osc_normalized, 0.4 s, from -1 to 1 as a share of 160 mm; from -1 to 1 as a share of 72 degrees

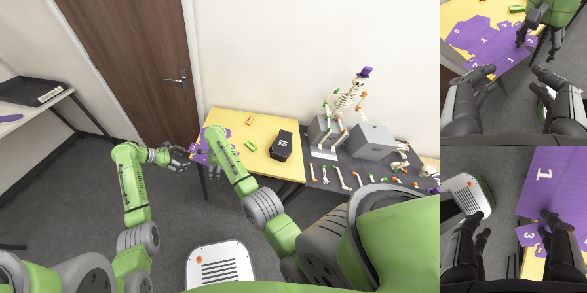R 499 -55 842, -2 1 -100, 95 -30 -2, 98, tips 18 -59 151, 18 55 152, -18 55 152, -18 -53 152. L 533 99 910, 20 -74 -64, -97 -25 0, 60, tips 18 38 146, 18 -38 147, -18 -38 147, -18 38 147. Base. Camera 108 -11 1523, 61 -10 -79, -16 -99 0

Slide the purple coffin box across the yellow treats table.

[0.047, -0.011, -0.015, -0.011, -0.034, -0.001, -0.31, 0.000, 0.036, -0.012, 0.000, -0.037, -0.017, 0.000, -0.039, -0.017, 0.000, 0.041, -0.015, 0.000, 0.000, 0.000, 0.000, 0.000, 0.000, 0.05, 0.000, 0.000, 0.000, 0.000, 0.000, 0.000, 0.000, 0.000, 0.000, 0.000, 0.000, 0.000, 0.000, 0.000, 0.000]
